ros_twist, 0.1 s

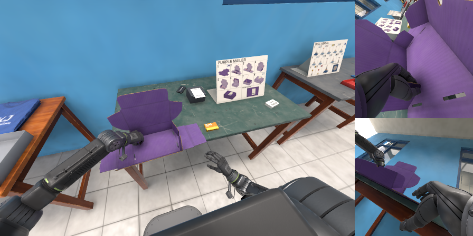R 329 -250 753, 73 54 -42, 42 13 90, 65, tips 12 0 105, 18 78 107, 3 79 105, -11 79 102, -23 79 90. L 511 89 795, 25 10 -96, -39 92 -1, 0, tips 13 -33 104, 16 -44 104, 3 -42 105, -11 -42 101, -23 -43 91. Base. Camera 124 -23 1373, 65 -18 -74, -27 -96 0

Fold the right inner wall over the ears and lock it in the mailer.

right_twist: {linear: {x: 0.000, y: 0.000, z: 0.000}, angular: {x: 0.00, y: 0.00, z: 0.00}}
right_gripper: {position: 0.066}
right_thumb: {thumb_x: 0.000, thumb_y: 0.000, thumb_z: 0.000}
right_index: {index_x: 0.000, index_y: 0.000, index_z: 0.000}
right_middle: {middle_x: 0.000, middle_y: 0.000, middle_z: 0.000}
right_ring: {ring_x: 0.000, ring_y: 0.000, ring_z: 0.000}
right_little: {little_x: 0.000, little_y: 0.000, little_z: 0.000}
left_twist: {linear: {x: 0.000, y: 0.000, z: 0.000}, angular: {x: 0.00, y: 0.00, z: 0.00}}
left_gripper: {position: 0.000}
left_thumb: {thumb_x: 0.000, thumb_y: 0.000, thumb_z: 0.000}
left_index: {index_x: 0.000, index_y: 0.000, index_z: 0.000}
left_middle: {middle_x: 0.000, middle_y: 0.000, middle_z: 0.000}
left_ring: {ring_x: 0.000, ring_y: 0.000, ring_z: 0.000}
left_little: {little_x: 0.000, little_y: 0.000, little_z: 0.000}
cmd_vel: {linear: {x: 0.000, y: 0.000}, angular: {z: 0.00}}
